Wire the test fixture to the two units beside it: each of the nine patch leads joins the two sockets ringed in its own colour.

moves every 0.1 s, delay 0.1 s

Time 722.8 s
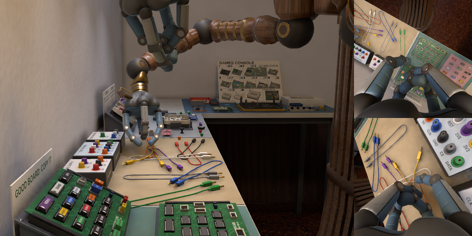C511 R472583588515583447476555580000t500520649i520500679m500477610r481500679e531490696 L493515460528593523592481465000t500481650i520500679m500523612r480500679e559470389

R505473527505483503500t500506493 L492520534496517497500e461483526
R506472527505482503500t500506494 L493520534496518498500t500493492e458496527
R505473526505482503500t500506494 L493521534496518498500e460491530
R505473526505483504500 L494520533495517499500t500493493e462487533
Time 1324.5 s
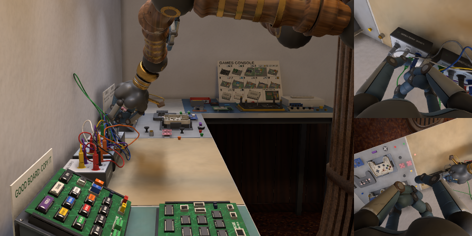C511 R489508667507599487412500452000t500521647i520500679m500476606r480500679e579461714 L443574603452584525575554461000t500480650i519500679m500524607r480500679e497474491

Rt500505494 L498494501495503490500t500494491e500500513
Rt500505495 L499496500496503493500e500501511
Rt500505496
hold
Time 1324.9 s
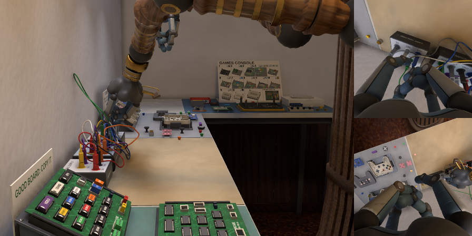C511 R489508667507599487412500452000t500520649i520500679m500475606r480500679e579461714 L443573604463590522578543455000t500480648i519500679m500524607r480500679e498474494

L501499499500500500500t500494494
Rt500506492 Lt500494495
Rt500506491 Lt500494495
Lt500495495
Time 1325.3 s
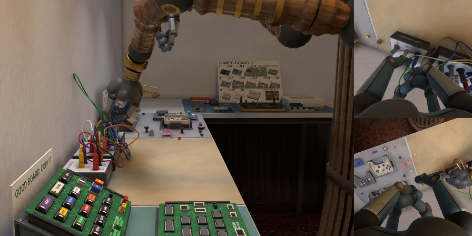C511 R489508667507599487412500452000t500520648i520500679m500476606r480500679e579461714 L443573604463590522578543455000t500480650i520500679m500524607r480500679e498474494

hold
Rt500505494 Lt500494492
Rt500505495 Lt500494491i482500491r518500490
Lt500494492i480500488r520500488
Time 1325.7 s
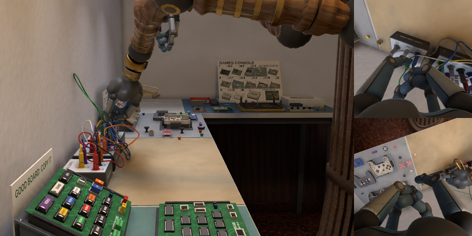C511 R489508667507599487412500452000t500520648i520500679m500475606r480500679e579461714 L443573604463590522578543455000t500480648i517500678m500524607r483500678e498474494

Rt500505495 Li480500488r520500488
Rt500505495 Li481500487r519500487
Lt500494495i481500487
Rt500506492
